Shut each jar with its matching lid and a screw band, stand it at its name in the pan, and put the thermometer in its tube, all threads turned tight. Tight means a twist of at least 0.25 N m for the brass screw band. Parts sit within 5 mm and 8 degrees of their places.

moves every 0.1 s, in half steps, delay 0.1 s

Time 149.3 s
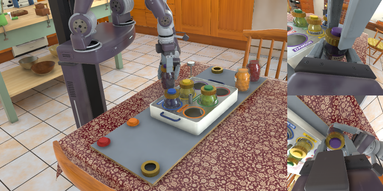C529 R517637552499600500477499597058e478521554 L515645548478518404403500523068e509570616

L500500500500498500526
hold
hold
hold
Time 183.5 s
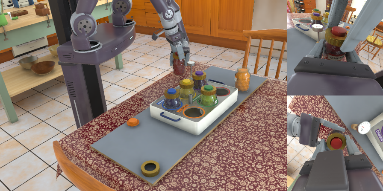C529 R535636589524597507530500405058e481524573 L532645584478517404402500522068e519571642

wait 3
L498496499500500500500
hold
hold
R496498500
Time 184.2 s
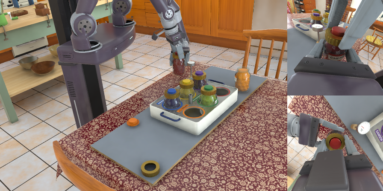C529 R535636589524597507530500404058e481524573 L532645584478517404403501522068e519571642

L498496499
hold
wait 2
L498498499500500500526
hold
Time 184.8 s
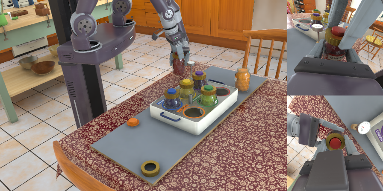C529 R535636589524597507530500404058e481524573 L532645585478517404403501522068e519571642

hold
hold
R498490499
R498470499 L501498512
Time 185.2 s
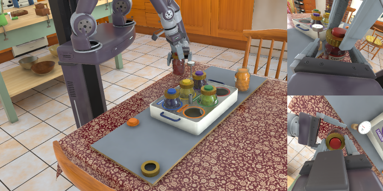C529 R534637589523597507529500404058e481524573 L532645584478517404403500522094e519571642

R498442499 L505498527502498501500
R498420495500502500500 L511498545
R502408487500504500500 L521498557500496500500
R511408472501508498500 L541498540500490500500
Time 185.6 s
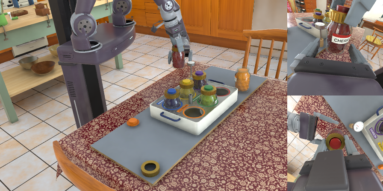C529 R535625589523597507529500404058e476518571 L535645592479517404402500521094e519571646

R519414456501512498500 L559496511501484498500
R529432436501518498500 L567496481501482498500
R537450420500522500500 L564496460500480500500
R543470407500524500500 L560498449502478501500
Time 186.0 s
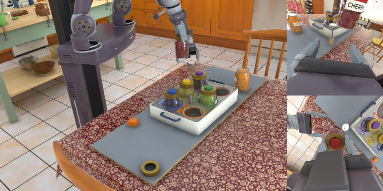C529 R540609578524597505519501402058e470512566 L547644593490517402401500510094e522573649

R545484402499526497500 L561496447500476500500
R544494399499526497500 L561496447501476498500
R546494400498524499500 L560496449501476498500
R546496400498524499500 L558496448500476500500
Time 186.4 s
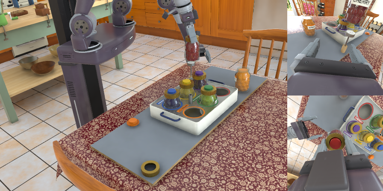C529 R550607558524597501501501400058e475513558 L561644582506517402400500494094e523574643

R547498398498524499500 L559496446500476500500
R545498397501522498500 L561496447500476500500
R544500399501520498500 L562494450501476498500
R545506402499518497500 L559494451501476498500
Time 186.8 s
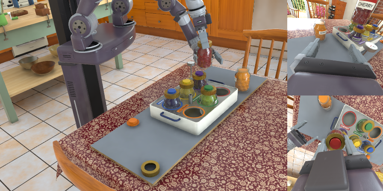C529 R561608534524597497483501401058e484522547 L576643569524517404403500476094e524576633

R543518407498518499500 L559494451500474500500
R536538422498514499500 L558496450500474500500
R527556440499510497500 L556496454500476500500
R513558464499506497500 L541496466502482501500
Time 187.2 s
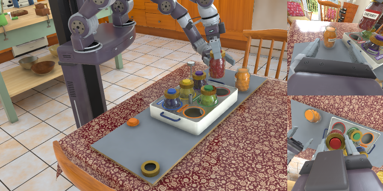C529 R568614519523597494474501403058e491531540 L587643560538517409408500462094e524578627

R503548486 L527496477502488501500
R498528499 L512496488501492498500
R496510503 L504498495
R497500501
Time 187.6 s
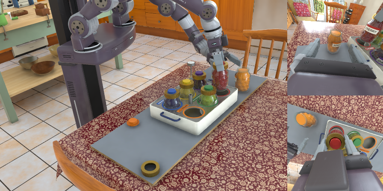C529 R570624516524597494472501404058e494538538 L592643556545517412411500454094e524579623

hold
hold
hold
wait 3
R498494504 L496496503
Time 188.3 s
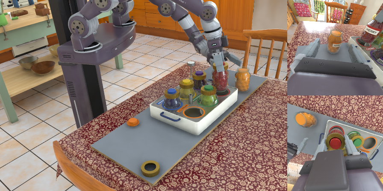C529 R570624516524597494472501404058e495538537 L592643556545517412411500454094e524580623

hold
hold
hold
R500514500499500497500
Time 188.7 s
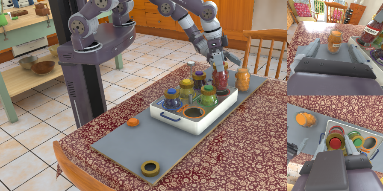C529 R570624516524597494472501404058e495538538 L592643556545517412411500454094e524579623

R503534499498500495500
R500546500
R497546501
R499542502
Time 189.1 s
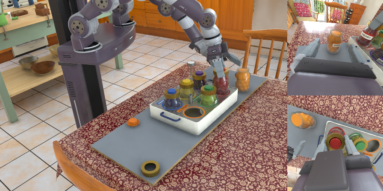C529 R570632516526596493472500404058e496541537 L592643556545517412411500454094e524579623

R499532502
R498522504
R496516503
R498506504
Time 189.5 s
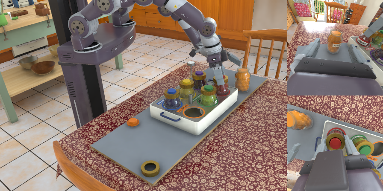C529 R570640516526596493472500404058e498547537 L592643556545517412411500454094e524579623

R499502502501500498514 L499498502
R499498502
hold
hold
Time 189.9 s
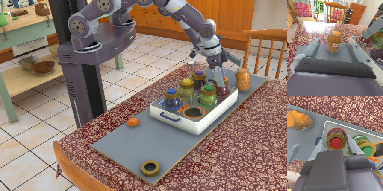C529 R571641516526596493472500404072e498547537 L592643556545517412411500454094e524579623

hold
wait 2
R494470499
R484446497499502502497
R452448488500506504500
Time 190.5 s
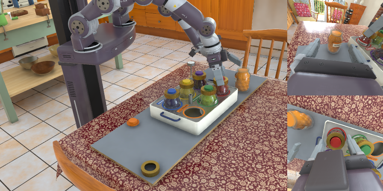C529 R570637516526596493472501404071e498546537 L593643556545517412411500454094e524579623

R421468480501508507500
R401482470503512508500
R393490468503514508496
R390496469505516509500
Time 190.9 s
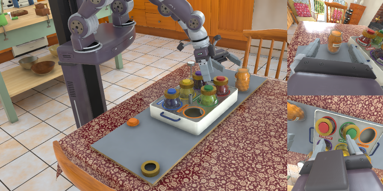C529 R554631511522597492465500406065e490534535 L592643556545517412411500454094e524579623

R390498469504516511500
R389500468504518511500
R389500468504520511495
R389498468505520509500
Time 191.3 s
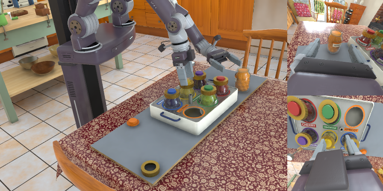C529 R531631504515599493454501411060e479525532 L592643556545517412411500454094e524580623

R389498468505522509500
R389500468505524509500
R390500469505526509495
R390500471505528509500
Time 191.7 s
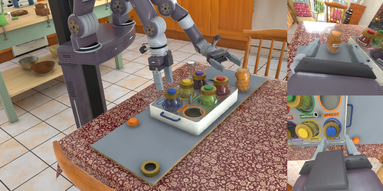C529 R508631497509599495440501420055e469519528 L592643556545517412411500454094e524580623

R390502471506530510500
R394514471506530510500
R400530472505530507497
R418556476504526506500
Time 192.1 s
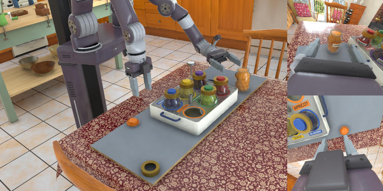C529 R486633491503600498425501434052e459517523 L592643556545517412411500454094e524580623

R439576484504520506500
R466574492
R486558497499504502500
R495534502
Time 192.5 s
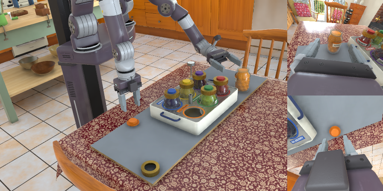C529 R475647488500600501417500444052e458525513 L592643556545517412411500454094e524580623

R499512502
hold
R499498502
hold
